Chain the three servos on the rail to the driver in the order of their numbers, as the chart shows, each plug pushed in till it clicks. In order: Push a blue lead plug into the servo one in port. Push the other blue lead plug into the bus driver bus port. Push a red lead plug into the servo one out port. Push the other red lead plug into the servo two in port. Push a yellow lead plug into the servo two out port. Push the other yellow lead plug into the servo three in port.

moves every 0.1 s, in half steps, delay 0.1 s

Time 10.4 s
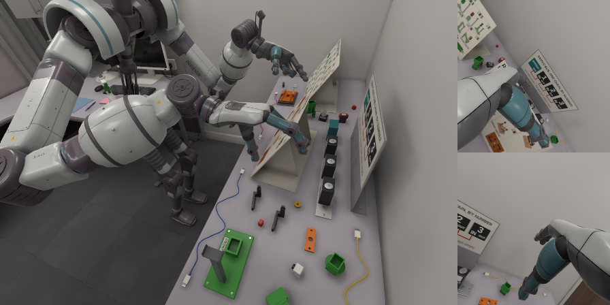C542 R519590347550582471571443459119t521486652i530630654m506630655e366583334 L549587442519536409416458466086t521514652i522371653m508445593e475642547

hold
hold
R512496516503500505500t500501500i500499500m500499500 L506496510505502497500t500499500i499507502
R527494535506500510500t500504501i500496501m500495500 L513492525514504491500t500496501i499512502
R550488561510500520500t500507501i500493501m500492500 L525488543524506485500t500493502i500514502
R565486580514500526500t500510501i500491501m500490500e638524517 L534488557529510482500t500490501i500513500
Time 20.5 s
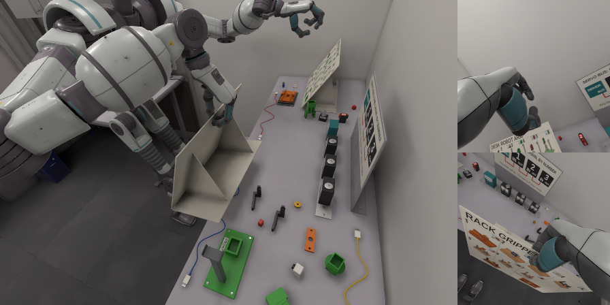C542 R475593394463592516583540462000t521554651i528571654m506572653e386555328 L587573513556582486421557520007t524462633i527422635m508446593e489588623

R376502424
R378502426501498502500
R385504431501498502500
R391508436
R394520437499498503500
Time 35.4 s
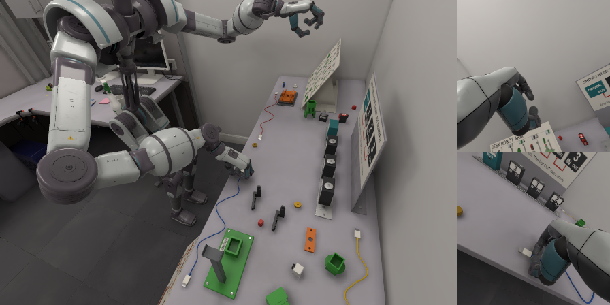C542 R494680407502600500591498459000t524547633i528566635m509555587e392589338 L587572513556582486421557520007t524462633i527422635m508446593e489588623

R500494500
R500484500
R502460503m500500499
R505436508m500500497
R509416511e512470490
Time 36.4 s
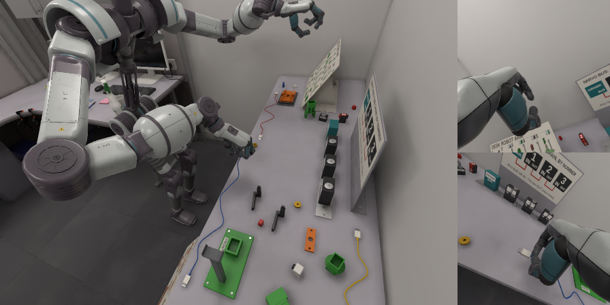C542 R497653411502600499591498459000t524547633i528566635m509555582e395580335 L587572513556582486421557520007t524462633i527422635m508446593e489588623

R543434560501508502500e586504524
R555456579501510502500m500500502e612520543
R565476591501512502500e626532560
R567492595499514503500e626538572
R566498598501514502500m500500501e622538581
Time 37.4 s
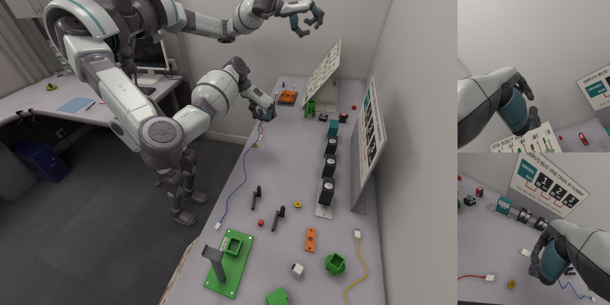C542 R525640452499600501581501442000t524547633i528566635m509554586e445590364 L587572513556582487421557520007t524462633i527422635m508446593e490588622

R565500596500514500500e582514604
R565500596500514500500e576512608
R565500596500516500500e569508610
R566500593502516499500e563504611
R570502584502522499500e554502612
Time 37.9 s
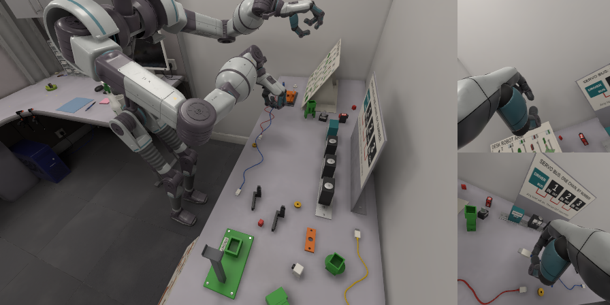C542 R541641476498600501573502432000t524547633i528566635m509554586e465594391 L587572513556582487421557520007t524462633i527422635m508446593e490588622

R569502568502528499500e547498608
R554504525502534499500e537480569
R536506478503538501500e526462519
R516504428504540500500e515444467
R504506401504540500500e505436437
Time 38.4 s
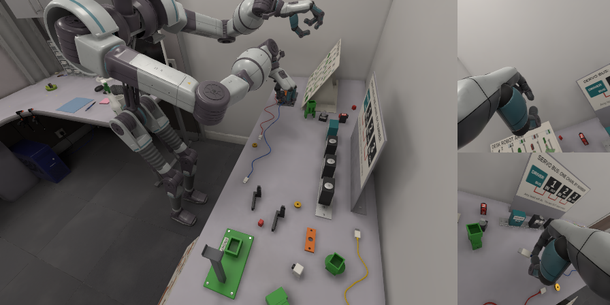C542 R554642484497600503552504415000t524547633i528566635m509554586e476590411 L587573514556582486421557520007t524462633i527422635m508446593e489588622

R494508386504540500500e499430423
R490512383506540501500e494428423
R490514383504540502500e487438428
R490518383504540502500e483448432
R490524383504540502500e476474439
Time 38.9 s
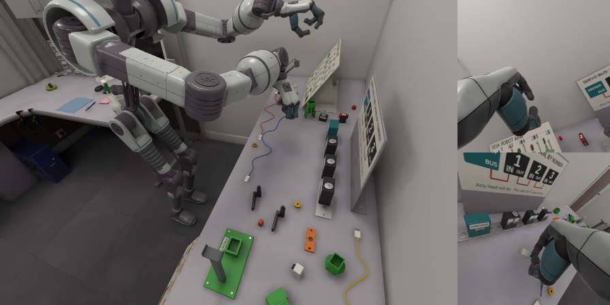C542 R553645457500600507520507402000t524547633i528566635m509554586e475574395 L587572513556582486421557520007t524462633i527422635m508446593e489588623

R490524383506540501500e468496442
R489532386506540501500e464516450
R492538389504538500500m500500499e463522457
R500540403503536501500m500500498e472524470
R507542417503534501500m500500497e481524486
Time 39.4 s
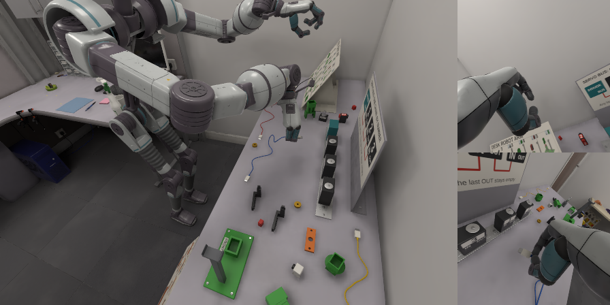C542 R551653429502599511486511402000t524547633i528566635m509554585e468574381 L587572513556582486421557520007t524462633i527422635m508446593e489588623

R514552439503530501500e493528504
R524552456502524499500
R533554474501520497500
R534554483499516498500m500500501
R536536486499510498500
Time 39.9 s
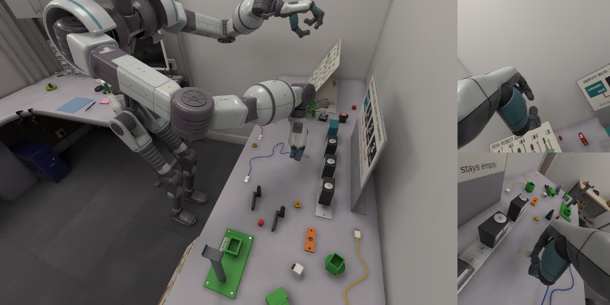C542 R556665416505599513463514408000t524547633i528566635m509554583e466580382 L587573513556582486421557520007t524462633i527422635m508446593e489588623

R536518486m500500502
R529504489499502498500m500500502
R521500492
R511500498
R504500500
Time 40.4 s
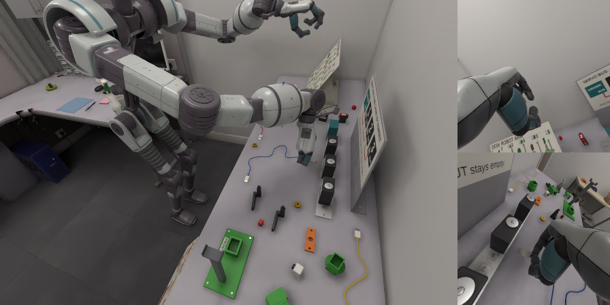C542 R563669413505599512460513409000t524547633i528566635m509554585e470582390 L587572513556582486421557520007t524462633i527422635m508446593e489588623

Rm500500498
hold
Rm500501497
hold
hold
R506506498494498494500m500500499
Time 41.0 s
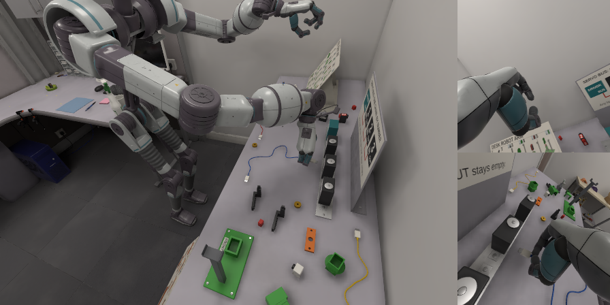C542 R564669413506599512460513409000t524547633i528566635m509555582e470582390 L587572513556582486421557520007t524462633i527422635m508446593e489588623

R511510495490496488500e501498497
R516514495485494484500e500498500
R516512492485496484500
R516510495491496489500
R513506494496498493500
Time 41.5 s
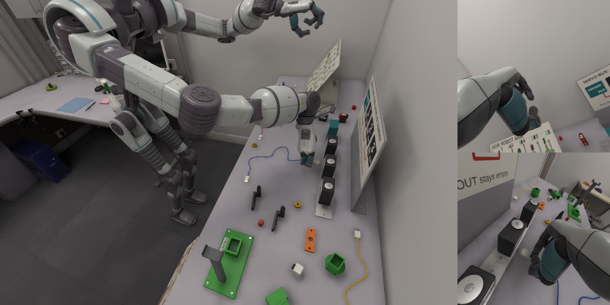C542 R567672412516599503464508407000t524547633i528566635m509555582e470582390 L587572513556582486421557520007t524462633i527422635m508446593e489588623

R513500494
R513500494
R514500496
R514500496
R516500495t501504498i501496498m500500499
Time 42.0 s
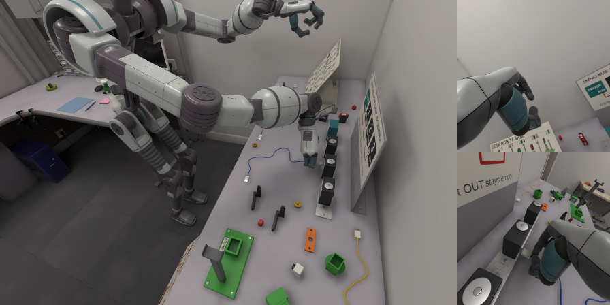C542 R570672411517598502465508407000t523547633i528566635m509555582e471583392 L587572513556582486421557520007t524462633i527422635m508446593e489588623

R516500492t502505498m500500498
Ri501495498
Rt502506497i501494497
hold
Rt502507497i501493497
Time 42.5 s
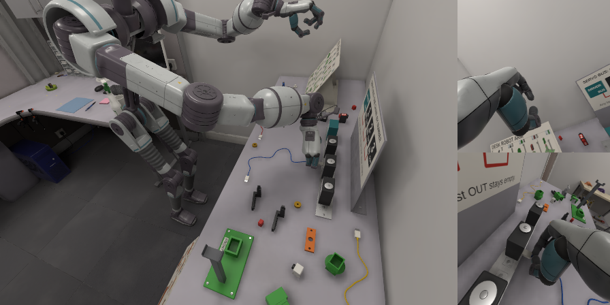C542 R572672410518598502465508407000t523548633i528566635m509555580e472582393 L587572513556582486421557520007t524462633i527422635m508446593e489588623

Ri501493496
R504500500t503508496i502492496
R503500501
R500500500t502507496i501493496
Rt501502498i500500498m500499505
Rt501496500i499507500m500499511
Rt501494500i499509500m500500511
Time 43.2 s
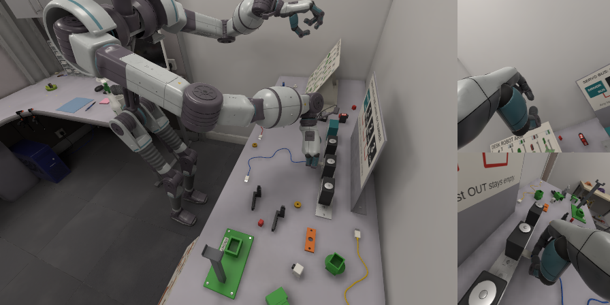C542 R572672410518598502465508407000t523548633i528566635m509555580e472583393 L587572513556582486421557520007t524462633i527422635m508446593e489588623

Rt501493501i499509501m500501508
Rt500496500m500500504
Rt500499500i500502500
hold
Ri500499500
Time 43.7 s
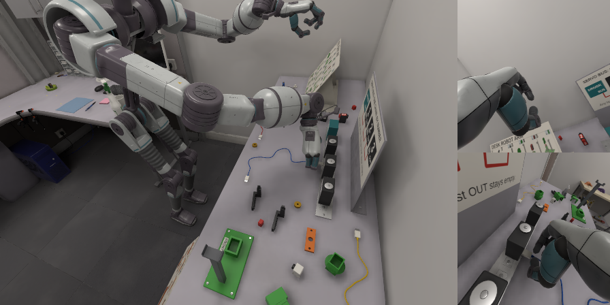C542 R572672410518598502465508407003t524542633i527575635m509554593e472582393 L587573513556582486421557520007t524462633i527422635m508446593e489588623

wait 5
R500488500 L489510486501500502500
R498474501 L476522470500500504500
R492450505e499472477 L459538446503502508500
R481432507 L446550430505502511500
R464412511498498501500 L436556417504502514500
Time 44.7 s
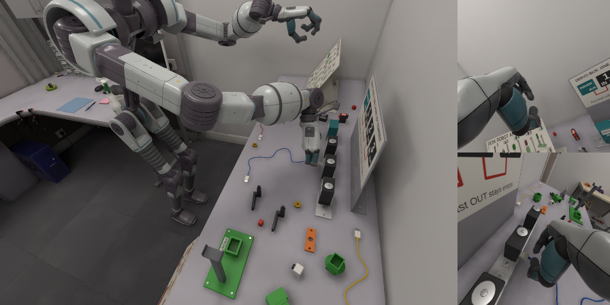C542 R571666411518598502465508407003t524542633i527575635m509554593e471580391 L581578506553584487419554522007t524462633i527422635m508446593e491592619

R449406506497494502500t500498500i499502500 L434560418504500514500e522548434
R443406489491484501500t500497500i499503500e467448426 L434558419503500512500e521546432
R445408466486476500500e460440419 L437558419505502511500
R449416449481468500500e454438420 L436558417504502514500
R455424443481466500500e451438422 L436560417504502514500
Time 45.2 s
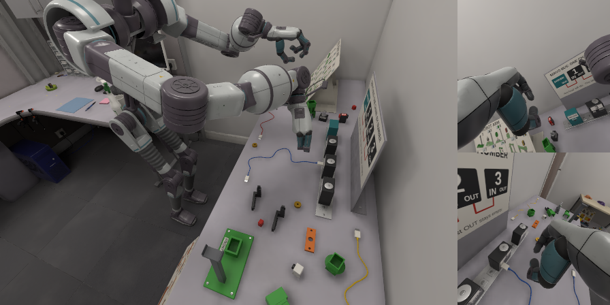C542 R559643407519598496477501403007t524539633i526578635m509554593e465569374 L565593486543589489414545524007t524462633i527422635m508446593e495604603

R457428440479464501500 L437558419504502514500
R457432440478464499500 L437562419506502513500
R457428440478464499500 L437556419506502513500
R456428438480466498500e430436433 L437558419504500514500e500538417
R456430438480466498500e423436435 L437558419504500514500e498536418
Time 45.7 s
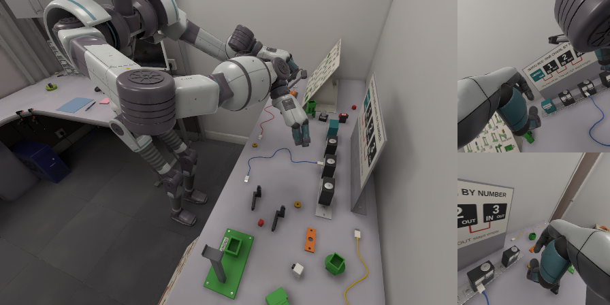C542 R548625392523596485508483402007t524539633i526578635m509554593e451554356 L549608466533594491410534527007t524462633i527422635m508446593e497616583

R456428438480466498500e416440437 L437558419503502512500e494536419
R455432441480464498500e409448439 L434560418504502514500e488540418
R456430438480464498500e402450442 L437558419504502514500e485536417
R456428438480466498500e393452447 L437556419505502511500e484532418
R456430438480466498500e386460451 L437560419505502511500e479532421
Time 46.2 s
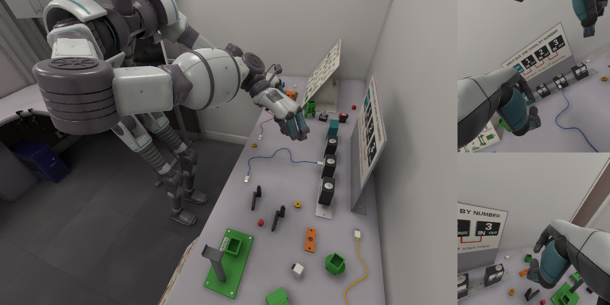C542 R538607376531592477536466413007t524539633i526578635m509554593e429539340 L533623446521597494407522529007t524462633i527422635m508446593e495625563

R456430438479464497500e379466454 L437560419503502512500e474532422
R455430436479464497500e370472459 L437558419504502514500e471530421
R455432436480464498500 L435560420504502514500e470528422
R455430436482464497500 L435560420503502512500e467524426
R455430436482464497500 L439566422503502512500e464524433
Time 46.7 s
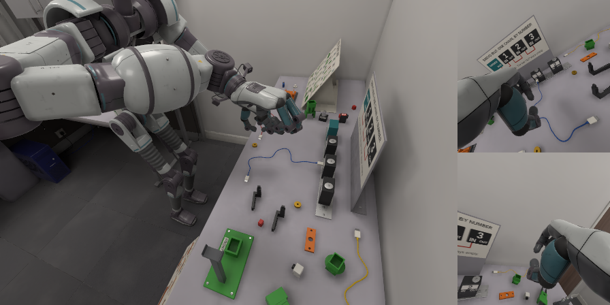C542 R528589360540587471559451436007t524539633i526578635m509554593e400531329 L516638426511599497405511530007t524462633i527422635m508446593e489633543

R456432438481466496500 L444568426502502511500e463522438
R465446449485472498500 L452570438503500508500e465520451
R476462463489480498500 L463568452502500506500e468518468
R491480482 L476570470500500504500e473516487
R498492494499496498500 L488572484499502503500
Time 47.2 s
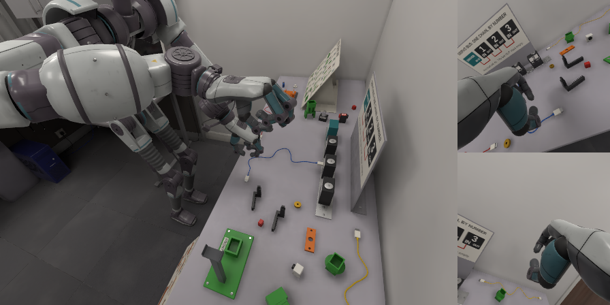C542 R519575348549582470571443458007t524539633i526578635m509554593e371531326 L504655410503600500405503531007t524462633i527422635m508446593e480638529

L496574493
L499570498498500501500
L500556500
L498540501
L500522500
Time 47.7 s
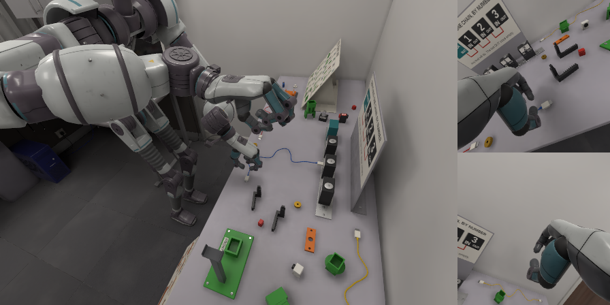C542 R519575347549582471571443459007t524539633i526578635m509554593e368531326 L503671409502600500405502531007t524462633i527422635m508446593e475642530

hold
hold
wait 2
L500502500
L503506501e507496503
L504510500
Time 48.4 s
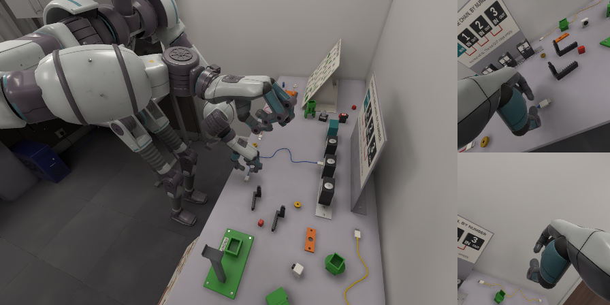C542 R519575347549582471571443459007t524539633i526578635m509554593e368531326 L503673409502600499405502531007t524462633i527422635m508446593e474642531

L504510500500502500500
L504510500
L506510501
L504510500
L503512501
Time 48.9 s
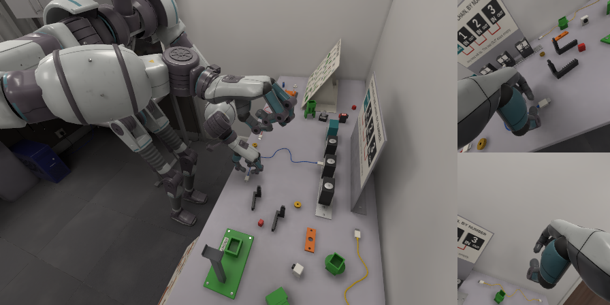C542 R519575347549582471571443459007t524539633i526578635m509554593e369531326 L504676409502600499405502532007t524462633i527422635m508446593e474642532

L503512501
L503512501
L503510501
L502510499500502500500
L500512500
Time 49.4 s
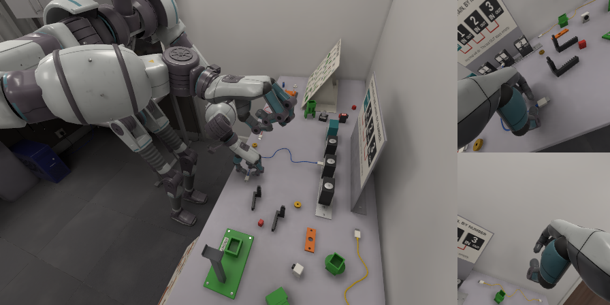C542 R519575347549582471571443459007t524539633i526578635m509554593e369531326 L505679409502600499405502532007t524462633i527422635m508446593e474642532

L500512500
L501512502
L500512500
L500512500
L500500500
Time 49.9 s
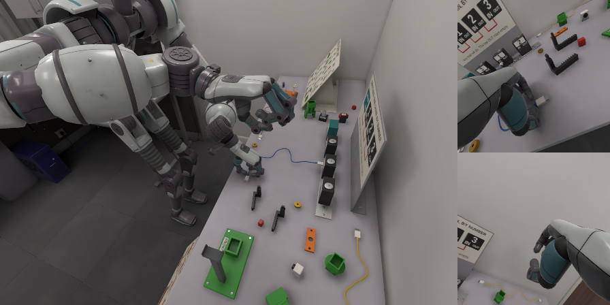C542 R519575348549582471571443459007t524539633i526578635m509554593e368531326 L505681409502600499406502533007t524461633i527423635m508446593e473643533

L500498500i499499501
hold
L500500500
hold
hold
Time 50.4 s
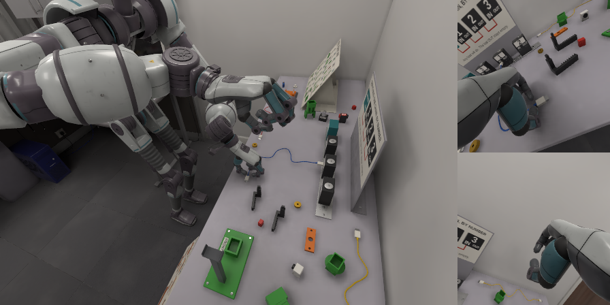C542 R519575347549582471571443459007t524539633i526578635m509554593e369531326 L505681409502600499406502533008t524462633i526422635m508446593e473643533

Lt500496500i501504500
Lt500495500i501505500
Lt500495500i501505500
Lt500497500i500505500
Lt500497500i500505500
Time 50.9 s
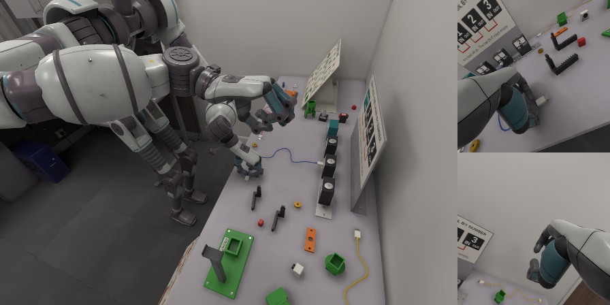C542 R519575347549582471571443459007t524539633i526578635m509554593e368531326 L505681409502600499406502533000t524457633i527427635m508446593e473643533

Li501505500
Lt500496500i501505500
Lt500496500i501505500
Lt500496500i500505500
Lt500500499i500501499
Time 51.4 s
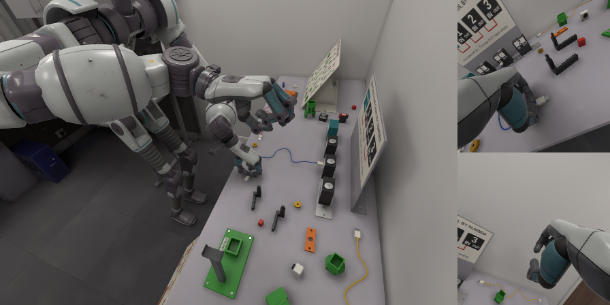C542 R519575347549582471571443459007t524539633i526578635m509554593e368531326 L505680409502600499406502533000t524453634i528434636m508446593e473643533

Lt500496498i500504498m500500498
Lm500500497
Li501504498m500500496
L500498500m500500496
L500492500
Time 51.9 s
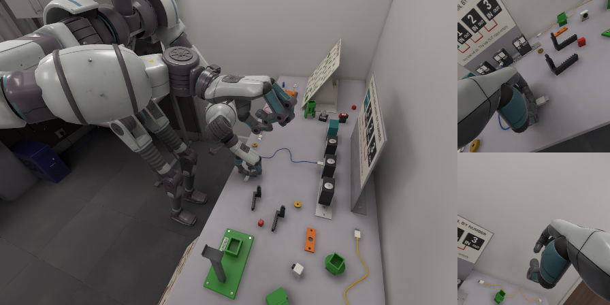C542 R519575347549582471571443459007t524539633i526578635m509554593e369531326 L505681409502600499406502533000t524453634i528435636m509446589e473643533

L501482502500498500500m500500498
L506458506500494500500
L512434511500490500500m500500499
L517416515501488502500e520486487
L521410522501484502500e525482484
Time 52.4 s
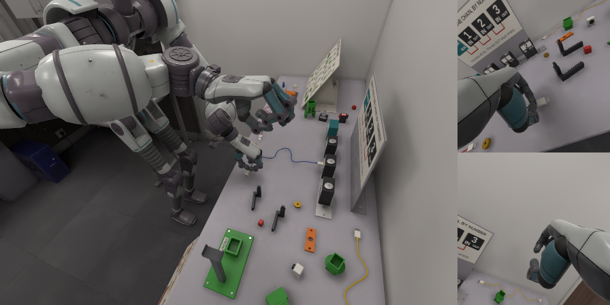C542 R519575347549582471571443459007t524539633i526578635m509554593e368531326 L506671410502600499404502529000t524453634i528435636m509446587e474642532

L528408525501482502500e526480481
L530412528501480502500e522482479
L538420538502474503500e522484482
L549430547502468503500e519484485
L560446557500464504500e517488494
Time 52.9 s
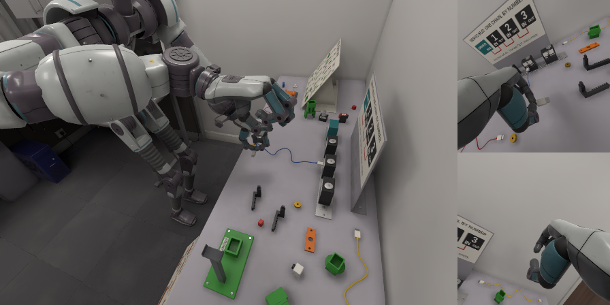C542 R519575347549582471571443459007t524539633i526578635m509554593e368531326 L514650418500600499401500511000t524453634i528435636m509446587e479638529

L565460561500460504500e504496495
L566478563500460504500e443532470
L565490561502462503500e393552440
L561506566502462503500e387550434
L564508568504460502500e420528444
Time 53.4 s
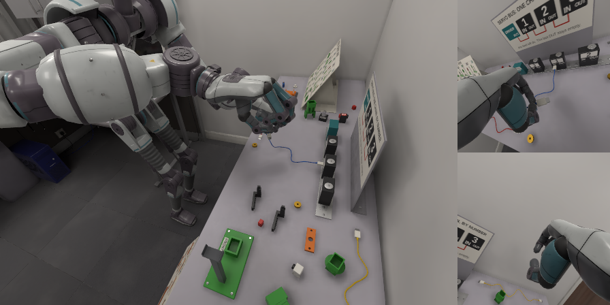C542 R519575348549582471571443459007t524539633i526578635m509554593e369531326 L529643433495600497402495479000t524453634i528435636m509446587e471642523

L568512570503458501500e451512456
L571516571503458501500e471504466
L571520571501458502500e487498475
L571524571501458502500e498494482
L570528569500458500500
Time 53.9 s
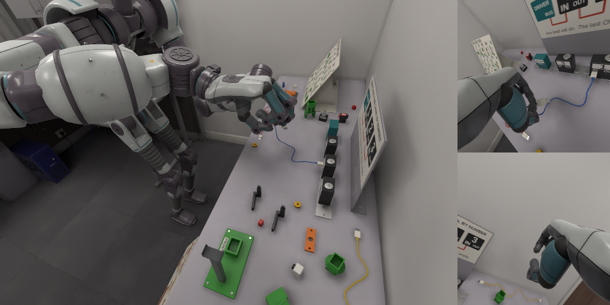C542 R519575348549582471571443459007t524539633i526578635m509554593e369531326 L546646450493600495416491447000t524453634i528435636m509446587e459646512

L570532569500456500500
L569534568498458501500
L571538567498458501500e531486504
L568544559498460501500e539486513
L563546548498462501500e545484519
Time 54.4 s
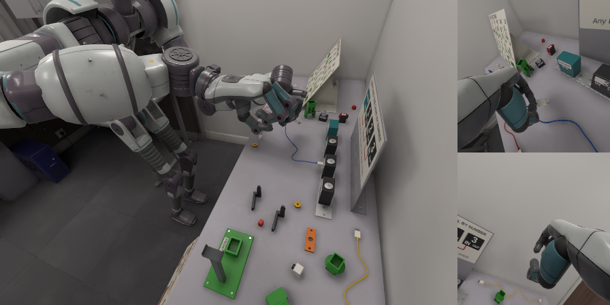C542 R519575347549582471571443459007t524539633i526578635m509554593e368531326 L563654467493599491441488420000t524453634i528435636m509446587e463643510

L555550531498468501500t501496498m500500499e547482522
L548554517500474500500t501495498i501505498e548480527
L543556501500478500500t501494497i501505497m500500498e541480512
L541556490497480499500i501506497m500500498e530480491
L538540485497486499500t501493497m500499497
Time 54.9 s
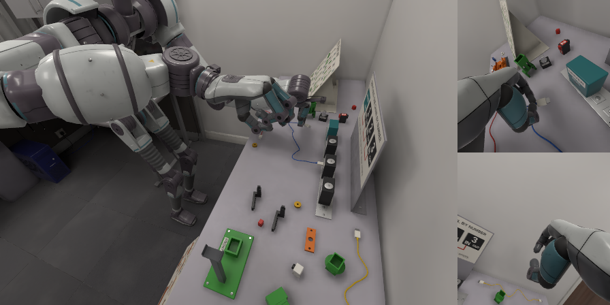C542 R519575348549582471571443459007t524539633i526578635m509554593e369531326 L575668472494599488462487408000t524453634i528435636m509446585e474639515

L537520484t501493496i501507496e527476487
L529506486t501492496m500499497e529478501
L522502491499500498500i501508496e527482509
L512500497t501491495i501508495m500500498e517492508
Lm500500498
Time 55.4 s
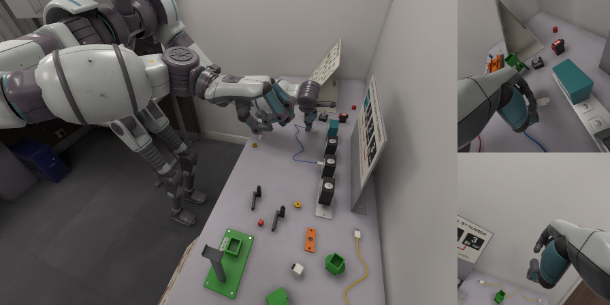C542 R519575347549582471571443459007t524539633i526578635m509554593e368531326 L583672469495599487467486407000t524453634i528435636m509444581e481633513

hold
Lm500500498
hold
hold
L507500496499496498500
L514500491500490496500
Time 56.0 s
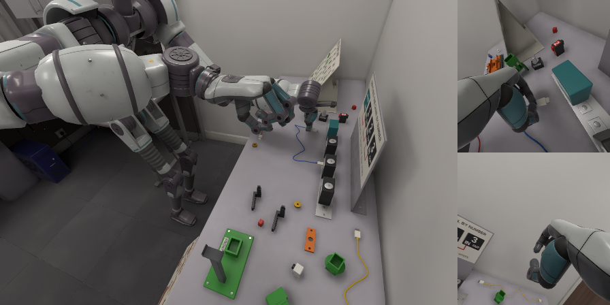C542 R519575347549582471571443459007t524539633i526578635m509554593e368531326 L583672469495599487467486407000t524452634i528435635m509445579e482633513

L519498488500488496500
L520498490500488496500
L520498490500488496500e516482488
L519498488498488494500e519482493
L517500489498490497500e521482499
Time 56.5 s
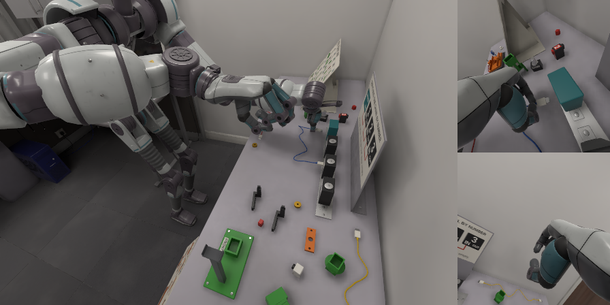C542 R519575347549582471571443459007t524539633i526578635m509554593e369531326 L588671466500599486475486404000t524452634i528435635m509445579e485629509

L516498492498492497500e519482500
L514500496e515486498
L514500496e510490496
L511500495e510490494
L511498495
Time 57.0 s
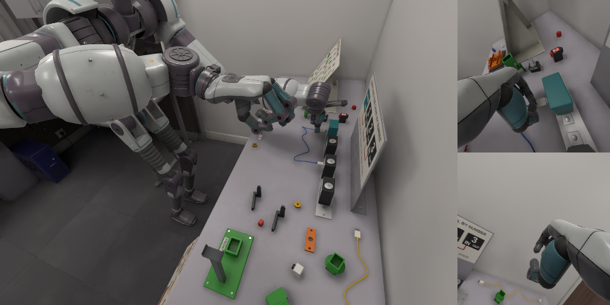C542 R519575347549582471571443459007t524539633i526578635m509554593e369531326 L592672465503599485480486403000t524452634i528435635m509445579e489625509

L513498494
L513500494
L516500492
L517500494
hold
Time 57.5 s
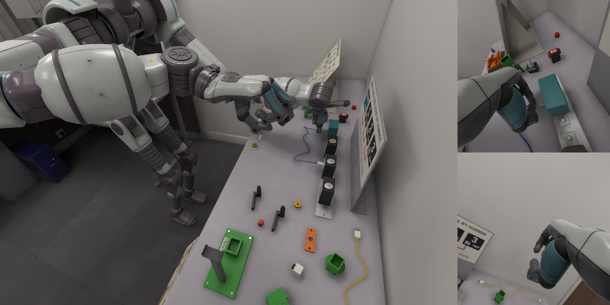C542 R519575348549582471571442459007t524539633i526578635m509554593e368531326 L594671464503599485480486403000t522452633i528435635m509445579e491623507

hold
L505500497
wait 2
L502500496
L501500497
Lt503495497i501504497m500500503
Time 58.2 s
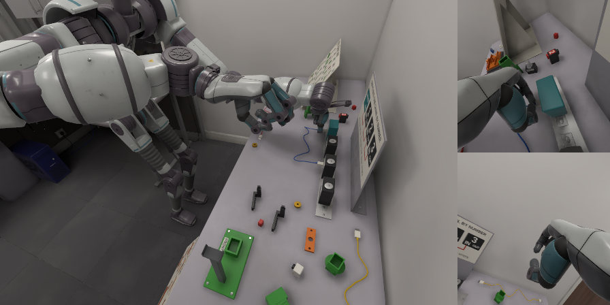C542 R519575348549582471571442459007t524539633i526578635m509554593e368531326 L595671463503599485480486403000t522452633i528435635m509445579e491622507

Lt503501499i500496499m500500507
L501500497t502506500i499491500m500501513
Lt502507500i499490500
Lt501507501i499492501
Li500497500m500500503
